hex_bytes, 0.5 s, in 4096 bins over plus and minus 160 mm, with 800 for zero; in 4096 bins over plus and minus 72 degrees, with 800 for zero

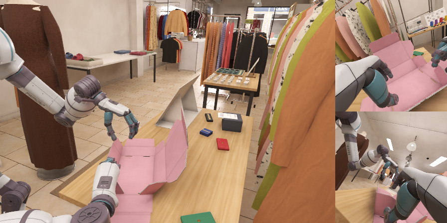R -173 492 565, -4 69 72, 6 -72 69, 43, tips 21 15 148, 22 101 149, 8 54 93. L -175 441 781, 19 96 -20, -98 20 6, 55, tips 21 -20 153, 30 -95 154, 6 -96 154. Base. Camera 581, 1 38 92, 100 -4 0

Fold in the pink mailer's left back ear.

752C5D6B9A957FB8AD97781E7E68107F882B80A80080080028E4908B471FA4A71E89E800800800800800800800800800800800800
